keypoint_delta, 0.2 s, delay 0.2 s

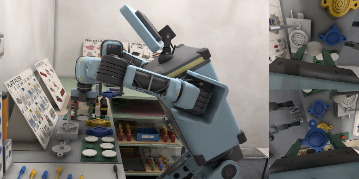R -94 302 1327, 0 100 0, -99 0 -15, 90. L -202 388 1195, 0 100 0, 100 0 -1, 55. Base. Camera 484, 2 20 98, 100 -9 0

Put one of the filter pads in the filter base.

R500500500490500498510500501 L493501514495501512505501490 B500500500
